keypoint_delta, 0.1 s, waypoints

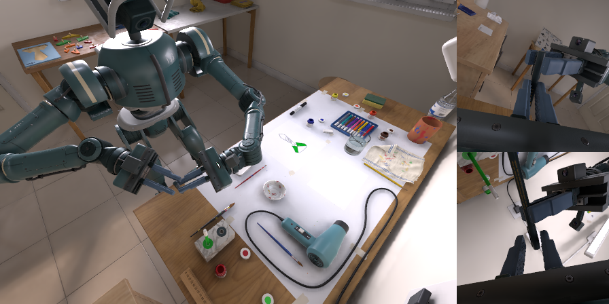R -135 425 269, 92 20 -34, 39 -31 87, 23. L -123 460 288, -88 10 -46, -47 -36 81, 9. Base. Camera 674, 0 75 66, 100 0 0

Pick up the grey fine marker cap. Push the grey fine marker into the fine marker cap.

R502495498499509504499509504 L502495497504515497496507510 B500500500
